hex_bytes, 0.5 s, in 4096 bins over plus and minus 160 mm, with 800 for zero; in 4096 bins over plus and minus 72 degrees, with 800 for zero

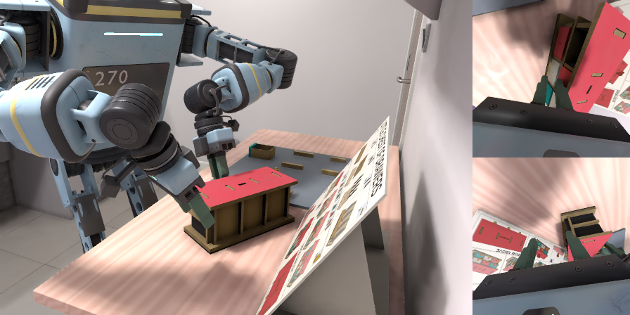R -60 300 566, 39 87 31, -61 0 79, 57. L -23 345 798, 25 91 -34, 55 -42 -72, 16. Base. Camera 426, 1 33 94, 100 -3 0

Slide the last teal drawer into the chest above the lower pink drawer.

8008008008008008007B2BE2643681882839772C72800800800
